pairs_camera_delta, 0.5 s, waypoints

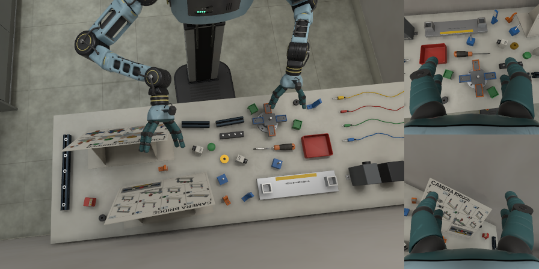R -130 38 886, 5 100 7, -80 8 -59, 112, tips 19 -66 131, 19 66 131, -19 66 131, -19 -66 131. L 361 -129 1141, 0 85 52, -100 0 -1, 112, tips 19 66 131, 19 -66 131, -19 -66 131, -19 66 131. Base. Camera 1315, 1 -24 -97

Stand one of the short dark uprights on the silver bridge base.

R: position x=+90 y=-66 z=+72 rotation rx=+31.5 ry=+25.1 rz=-0.8 thumb thumb_x=+0 thumb_y=+0 thumb_z=+0 index index_x=+0 index_y=+0 index_z=+0 middle middle_x=+0 middle_y=+0 middle_z=+0 ring ring_x=+0 ring_y=+0 ring_z=+0 | L: position x=+0 y=+0 z=+1 rotation rx=+0.0 ry=-0.1 rz=+0.0 thumb thumb_x=+0 thumb_y=+0 thumb_z=+0 index index_x=+0 index_y=+0 index_z=+0 ring ring_x=+0 ring_y=+0 ring_z=+0
